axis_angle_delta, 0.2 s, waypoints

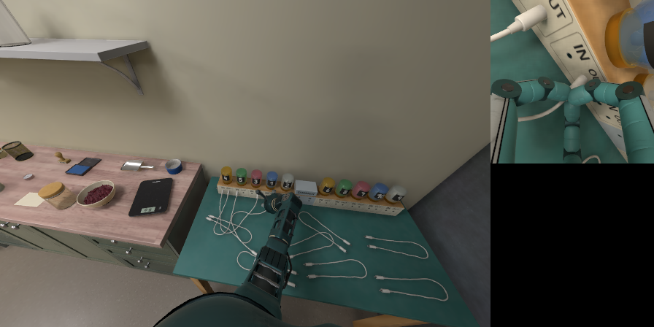R 539 -374 41, 59 -38 -71, -16 -92 35, 0, tips 0 -10 138, 3 2 134, -10 6 138. Base. Head -23 43. Camera 107 -32 801, 68 -28 -68, -39 -92 0

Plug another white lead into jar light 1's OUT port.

position: 0.1 -0.1 0.1; rotation: -0.61 -0.73 -0.30 0.3; gripper: 1.9; thumb: 0.0 2.3 -2.0; index: -2.2 -1.3 -2.5; middle: 2.7 -1.6 -3.1
base: 0.0 0.0 0.0
